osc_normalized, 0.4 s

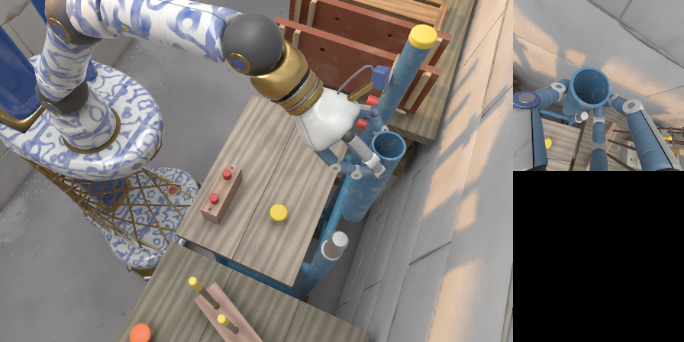R 761 -2 1364, 80 -4 -60, -5 -100 0, 27, tips 0 -52 146, 4 4 145, -5 4 145. Base. Camera 714 -296 1869, -19 38 -90, 90 43 -1

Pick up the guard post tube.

[0.121, -0.093, 0.083, 0.009, -0.005, -0.124, 0.49, 0.000, 0.000, 0.000, 0.000, 0.000, 0.000, 0.000, 0.000, 0.000, 0.000, 0.000, 0.000]
